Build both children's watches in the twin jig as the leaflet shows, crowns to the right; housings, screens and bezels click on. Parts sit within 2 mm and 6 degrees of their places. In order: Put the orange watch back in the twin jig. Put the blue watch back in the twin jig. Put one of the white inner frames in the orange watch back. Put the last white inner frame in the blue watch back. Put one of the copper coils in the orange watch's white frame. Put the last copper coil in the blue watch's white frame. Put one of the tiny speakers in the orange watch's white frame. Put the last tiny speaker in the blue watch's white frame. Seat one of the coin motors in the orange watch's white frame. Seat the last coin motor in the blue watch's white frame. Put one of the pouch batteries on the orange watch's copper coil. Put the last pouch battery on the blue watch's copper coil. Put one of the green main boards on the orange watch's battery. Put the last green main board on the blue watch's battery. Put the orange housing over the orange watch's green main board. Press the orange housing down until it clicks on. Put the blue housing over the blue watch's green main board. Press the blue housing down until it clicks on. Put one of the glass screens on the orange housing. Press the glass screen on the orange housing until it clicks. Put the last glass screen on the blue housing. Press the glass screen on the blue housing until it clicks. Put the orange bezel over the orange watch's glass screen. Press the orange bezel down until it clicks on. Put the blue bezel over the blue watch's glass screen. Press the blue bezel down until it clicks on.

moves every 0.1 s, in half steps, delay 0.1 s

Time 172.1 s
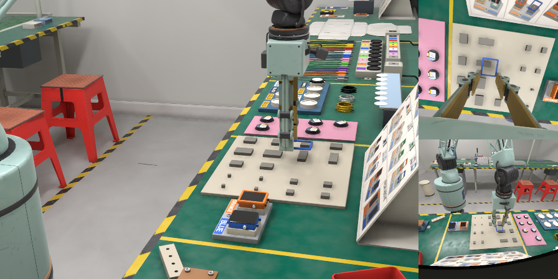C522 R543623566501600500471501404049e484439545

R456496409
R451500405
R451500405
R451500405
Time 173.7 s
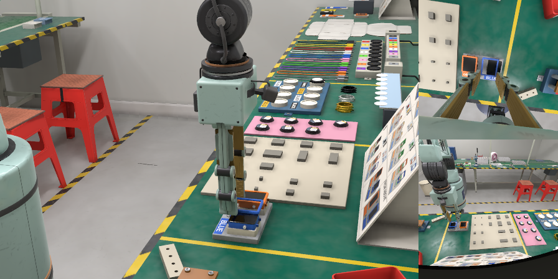C522 R506623492501600501471502404049e473424495

R495506487
hold
hold
R500500500
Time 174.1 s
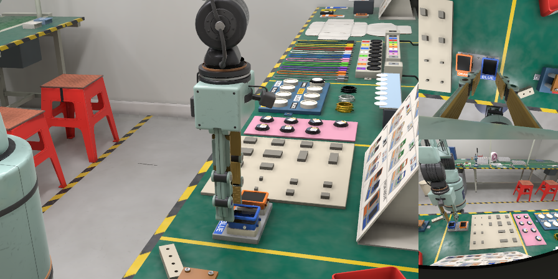C522 R505624490500600500471500404049e474425493

hold
hold
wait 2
R500506500
R500510500
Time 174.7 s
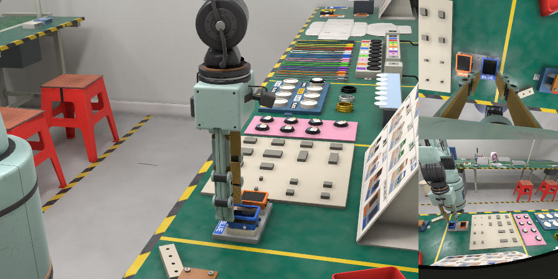C522 R505624490500600500471500404049e474425493

R500510500
R500506500
R500506500
R500504500500500500510
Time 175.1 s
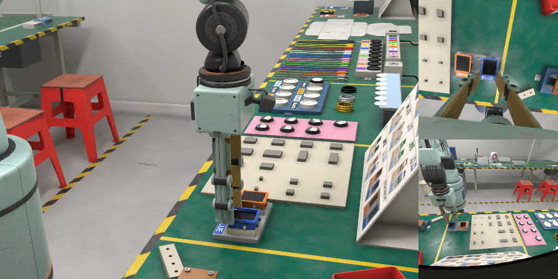C522 R505625490500600500471500404049e476426493

R500502500500500500507
hold
hold
hold
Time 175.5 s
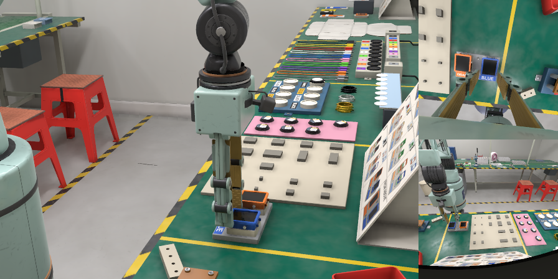C522 R505626490500600500471500404059e477427493

hold
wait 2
R510490498
R519484494
R529484490
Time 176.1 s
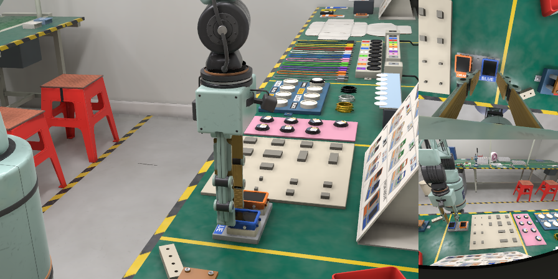C522 R506625490500600500471500404056e476426493

R534494490
R525498494
R508500497
hold
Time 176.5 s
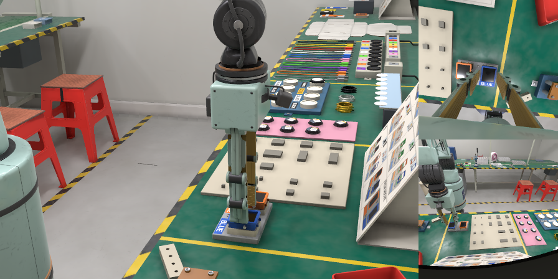C522 R511623488500600500471500404056e476426492

R500500500500500500477
hold
hold
hold
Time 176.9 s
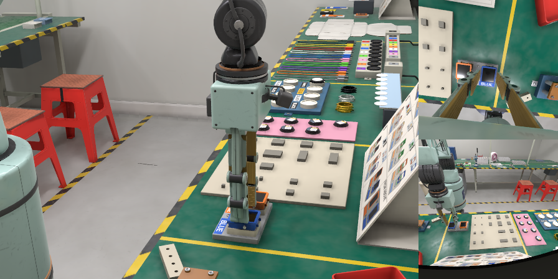C522 R511623488500600500471500404047e476426492

hold
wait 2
R500504500
R500508500
R500514500
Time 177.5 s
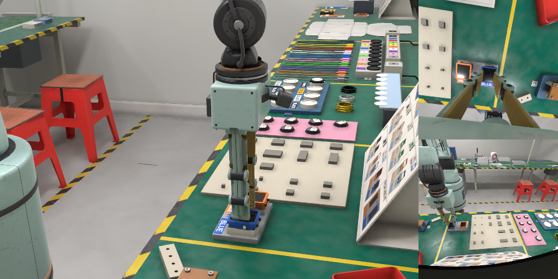C522 R511623488500600500471500404033e476426492

R500514500
R500516500
R500520500
R500520500
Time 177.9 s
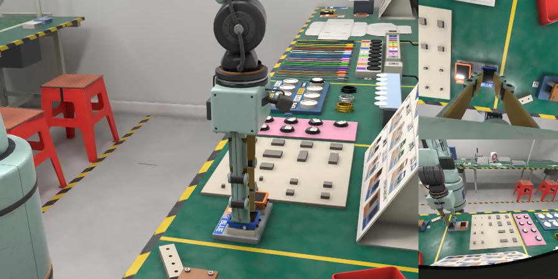C522 R511625488500600500471500404033e478427492

hold
hold
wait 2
R498500499
R500484500500500500540
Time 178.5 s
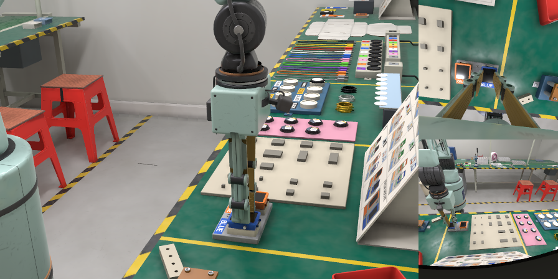C522 R511625488500600500471500404033e478428492

R501476503500500500540
R504472506500500500540
R505464513500500500540
R506448519500500500540
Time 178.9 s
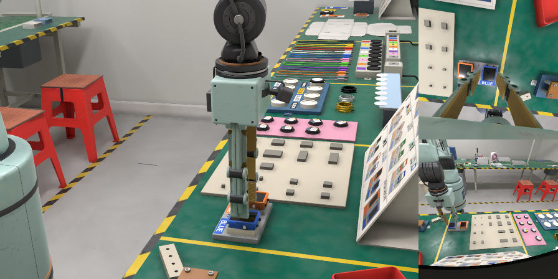C522 R512620489500600500471500404060e474425493

R506432525500500500540
R507428526500500500540
R507430526500500500540
R506438523502500501540
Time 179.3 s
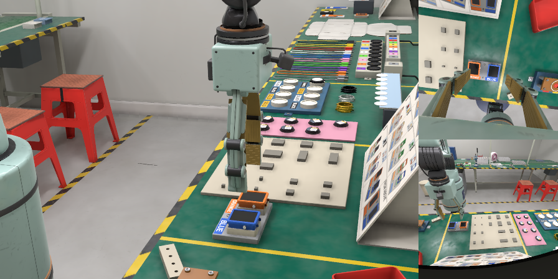C522 R513606494500600500471500404118e463417497

R506454519502500501540
R504468511502500501537
R503482508
R503490504
